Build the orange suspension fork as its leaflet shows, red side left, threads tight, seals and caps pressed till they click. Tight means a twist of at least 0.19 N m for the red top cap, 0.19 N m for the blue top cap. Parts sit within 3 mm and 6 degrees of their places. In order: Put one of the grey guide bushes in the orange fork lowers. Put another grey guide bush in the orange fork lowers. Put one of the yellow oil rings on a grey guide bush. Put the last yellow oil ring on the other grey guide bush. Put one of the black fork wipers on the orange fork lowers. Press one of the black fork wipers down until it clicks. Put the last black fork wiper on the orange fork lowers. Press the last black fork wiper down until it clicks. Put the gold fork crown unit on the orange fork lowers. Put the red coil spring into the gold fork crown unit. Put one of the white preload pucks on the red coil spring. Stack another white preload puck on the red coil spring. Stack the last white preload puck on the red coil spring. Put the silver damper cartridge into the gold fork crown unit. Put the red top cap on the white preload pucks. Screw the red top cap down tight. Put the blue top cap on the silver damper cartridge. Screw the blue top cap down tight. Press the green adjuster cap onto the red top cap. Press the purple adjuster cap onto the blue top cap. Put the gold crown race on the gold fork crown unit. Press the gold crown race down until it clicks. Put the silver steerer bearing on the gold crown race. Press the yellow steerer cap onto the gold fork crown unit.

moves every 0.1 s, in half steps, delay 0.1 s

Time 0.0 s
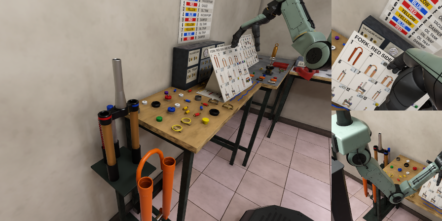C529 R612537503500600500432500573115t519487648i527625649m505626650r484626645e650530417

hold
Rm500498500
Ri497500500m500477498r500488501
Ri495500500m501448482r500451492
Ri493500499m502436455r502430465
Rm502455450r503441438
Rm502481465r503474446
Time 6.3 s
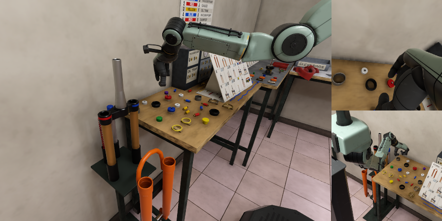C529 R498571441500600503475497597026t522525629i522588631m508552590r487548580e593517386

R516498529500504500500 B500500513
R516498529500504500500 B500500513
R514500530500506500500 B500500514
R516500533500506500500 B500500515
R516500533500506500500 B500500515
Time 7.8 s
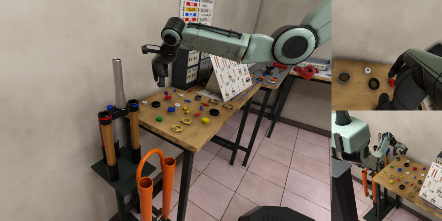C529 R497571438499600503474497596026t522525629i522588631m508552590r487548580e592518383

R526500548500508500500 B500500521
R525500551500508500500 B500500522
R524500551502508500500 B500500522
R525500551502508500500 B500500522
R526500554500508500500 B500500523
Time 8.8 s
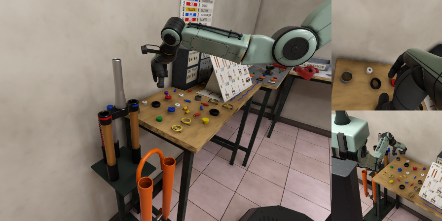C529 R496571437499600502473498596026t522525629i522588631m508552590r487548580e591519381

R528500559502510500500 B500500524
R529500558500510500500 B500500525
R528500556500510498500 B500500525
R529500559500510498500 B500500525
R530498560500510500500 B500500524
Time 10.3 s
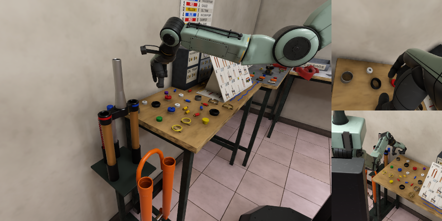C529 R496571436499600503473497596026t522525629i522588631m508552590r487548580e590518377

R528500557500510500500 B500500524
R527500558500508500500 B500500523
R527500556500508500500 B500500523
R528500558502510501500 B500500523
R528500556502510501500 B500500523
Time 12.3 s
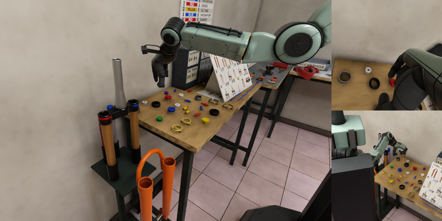C529 R497571438499600502474497596026t522525629i522588631m508552590r487548580e589515375

R519500537500506500500 B500500514
R519500536502506501500 B500500513
R518500534501506501500 B500500513
R516500530500504500500 B500500512
R515498531500504500500 B500500511
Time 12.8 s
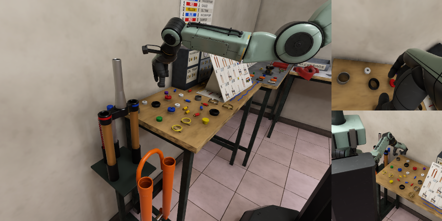C529 R497571439499600503474497596026t522525629i522588631m508552590r487548580e589515375

R515500531501506499500 B500500510
R513500527 B500500510
R512498525500504500500 B500500509
R511498523500504500500 B500500508
R510500521500504500500 B500500507
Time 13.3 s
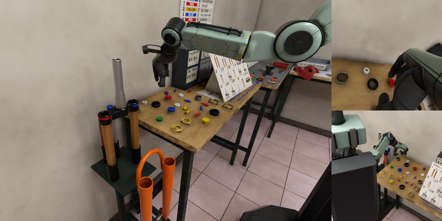C529 R498571440499600503475497597026t522525629i522588631m508552590r487548580e589515375

R511500520500504500500 B500500507
R510500519 B500500506
R508500514500502500500 B500500505
R507500513 B500500504
R507500513500502500500 B500500503
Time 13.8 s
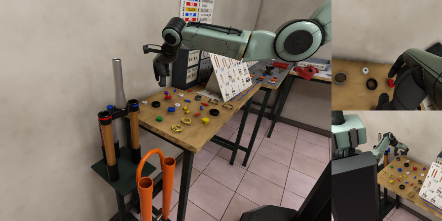C529 R498571441499600503475497597026t522525629i522588631m508552590r487548580e589514375

R505500511 B500500503
R504500507500502500500
R503500506
R509500516500504500500
R513498520 B502500500
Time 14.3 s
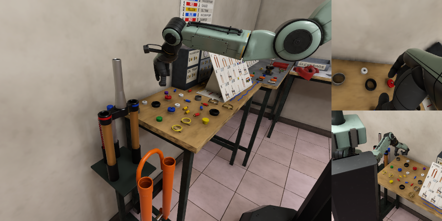C529 R499571443499600503477497597026t522525629i522588631m508552590r487548580e589514376

R512500510 B504500500
R510500502 B505500500
R511500503 B507500500
R517498506 B509500500
R521502508 B510500500
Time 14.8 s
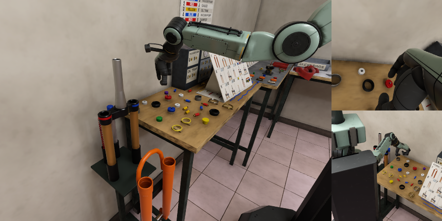C529 R500571444499600503477497597026t522525629i522588631m508552590r487548580e589516376

R522502509 B512500500
R524500508 B513500500
R524500508 B514500500
R527500508 B515500500
R529498511 B515500500
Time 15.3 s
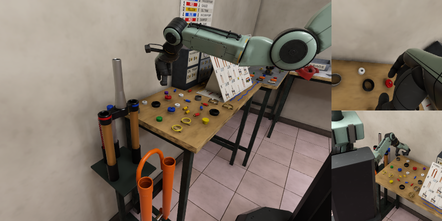C529 R500571444499600503477497597026t522525629i522588631m508552590r487548580e588520374

R529502511 B515500500
R529500511 B516500500
R529500511 B516500500
R528500509 B515500500
R528500509 B515500500
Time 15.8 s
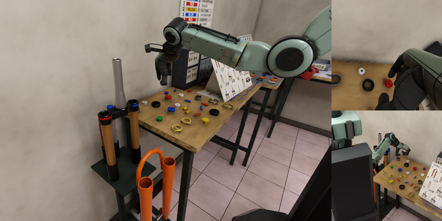C529 R500571444499600503477497597026t522525629i522588631m508552590r487548580e585524370

R528500509 B514500500
R524500511 B513500500
R521500508 B512500500
R520500506 B511500500
R517500506 B509500500
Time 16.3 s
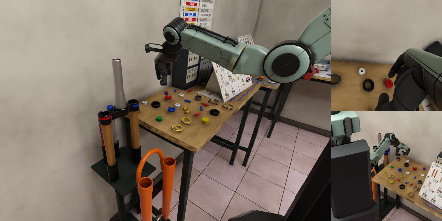C529 R500571444499600503477497597026t522525629i522588631m508552590r487548580e583527367

R515500505 B508500500
R513498505 B506500500
R508500503 B504500500
hold
hold
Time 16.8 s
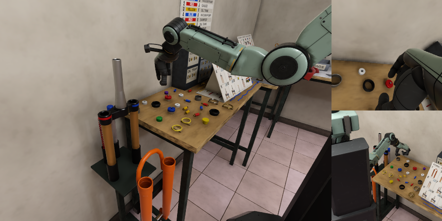C529 R499571444499600503477497597026t522525629i522588631m508552590r487548580e582528366

R503498500 B500500499
R501498499 B501500497
R500500497 B501500496
R497500494500498500500 B501500495
R496500493 B501500494
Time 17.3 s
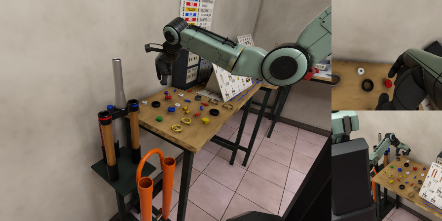C529 R500571444499600503478497597026t522525629i522588631m508552590r487548580e582528366

R495500491500498500500 B501500493
R495500489 B501500492
R493500487500498500500 B501500491
R492500486500496500500 B501500489
R492498483500496500500 B502500488
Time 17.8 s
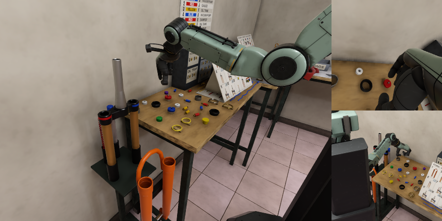C529 R501571446500600503478497598026t522525629i522588631m508552590r487548580e582529367

R491498480500496500500 B502500488
R488500478500496500500 B502500487
R487502476500494500500 B502500486
R486500476500494500500 B503500484
R484500472500494500500 B503500483
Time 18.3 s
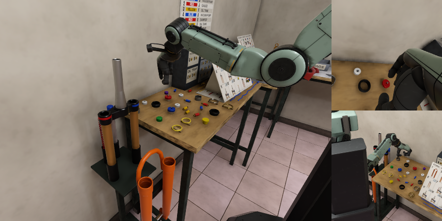C529 R502571447500600503479497598026t522525629i522588631m508552590r487548580e582530367

R483500471500494500500 B503500483
R482500469500494500500 B503500483
R481500466500494500500 B503500481
R482500468499494502500 B503500480
R480498467499492502500 B503500480
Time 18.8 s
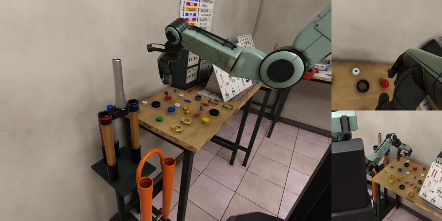C529 R503571448499600503480497598026t522525629i522588631m508552590r487548580e582531368

R479500464500492500500 B503500479
R479502462500492500500 B503500479
R477500459500492500500 B503500478
R475498459500492500500 B504500477
R477500458500492500500 B504500477
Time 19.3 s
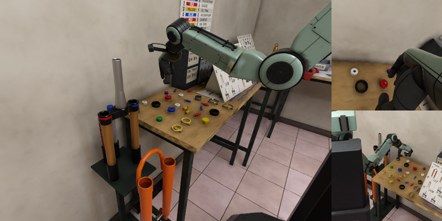C529 R504571449499600504481496598026t522525629i522588631m508552590r487548580e582532368

R475502458498490499500 B504500477
R475500457498490499500 B503500477
R475498455499490502500 B503500476
R474500456499490502500 B504500476
R474500456500490500500 B504500476
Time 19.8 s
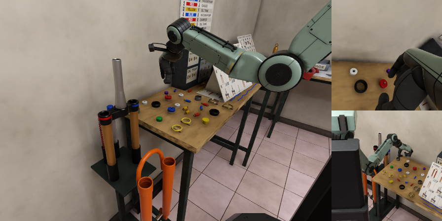C529 R504571449499600503481497598026t522525629i522588631m508552590r487548580e582533368

R473500457500492500500 B504500475
R473500455500492500500 B504500475
R473500454498490499500 B504500476
R473500453498490499500 B504500476
R473500452500490500500 B504500475
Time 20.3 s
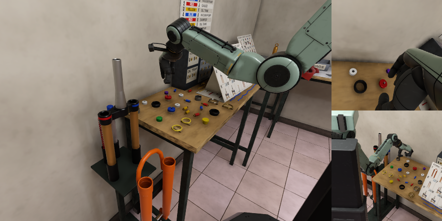C529 R504571450500600503481497598026t522525629i522588631m508552590r487548580e581534369

R473500455499490502500 B504500476
R472500455499490502500 B504500477
R472500454500490500500 B503500477
R475500456498490499500 B503500476
R476500457498490499500 B504500477
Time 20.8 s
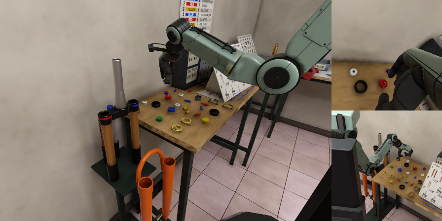C529 R504571449500600503481497598026t522525629i522588631m508552590r487548580e582535369

R475500457500492500500 B504500478
R472502457500492500500 B503500479
R474500458500490500500 B503500479
R477498459500490502500 B503500479
R476500460498492502500 B503500480
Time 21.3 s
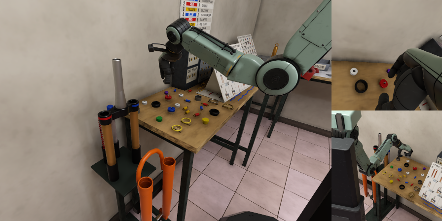C529 R504571449500600504481496598026t522525629i522588631m508552590r487548580e582536369

R475502462498492500500 B503500481
R477500463500492500500 B503500482
R478500464500492500500 B503500483
R479500464500492500500 B503500484
R481498467500494500500 B503500484
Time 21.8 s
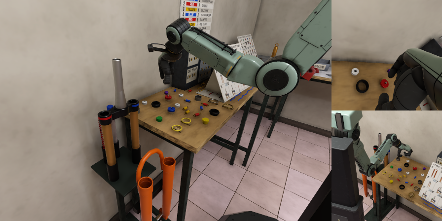C529 R503571448499600503480497598026t522525629i522588631m508552590r487548580e582537370

R482500471498494500500 B502500485
R481500472498494500500 B502500486
R483500472500494500500 B502500487
R485500472500494500500 B502500488
R486500477500494500500 B502500490
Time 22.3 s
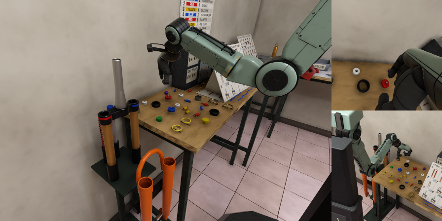C529 R503571447500600503480497598026t522525629i522588631m508552590r487548580e582537370

R486500479 B502500491
R486500479500496502500 B501500492
R489500481500496502500 B501500492
R491500483498496500500 B501500494
R491500487 B501500495
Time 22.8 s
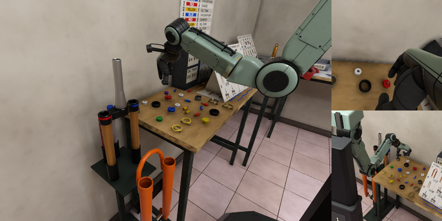C529 R502571446499600503479497598026t522525629i522588631m508552590r487548580e582538370

R491500490500498500500 B500500496
R494500492
R496500492500498500500 B500500499
R496498492
R496500496500498500500
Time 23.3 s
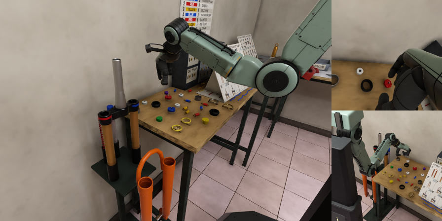C529 R501571445499600503478497597026t522525629i522588631m508552590r487548580e582538370

R496500498
hold
hold
hold
E493500
E471500
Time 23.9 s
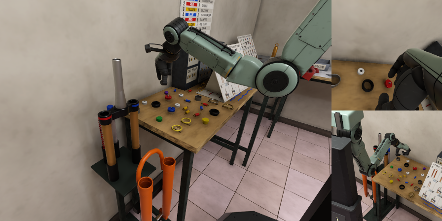C529 R500571444499600503477497597026t522525629i522588631m508552590r487548580e582538370

E439500
E412500
E401500
E411500
E440500
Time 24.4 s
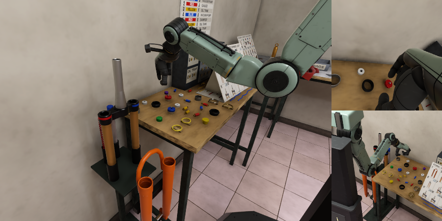C529 R500571444499600503477497597026t522525629i522588631m508552590r487548580e582538370

hold
hold
hold
hold
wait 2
R481506499
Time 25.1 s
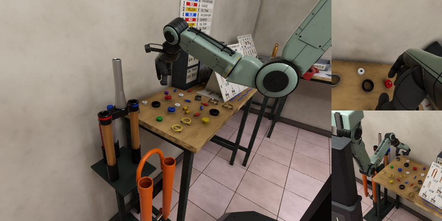C529 R500571444499600503477497597026t522525629i522588631m508552590r487548580e582538370

R461516499
R439538501
R425560504
R422568499
R427566491
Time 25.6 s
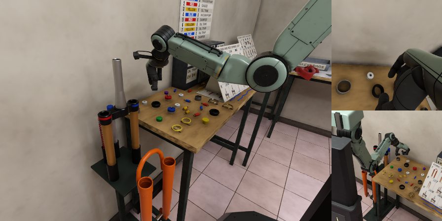C529 R488579445500600503477498597026t522525629i522588631m508552590r487548580e573534373

R437558475
R450548466
R470528473
R490510490
hold
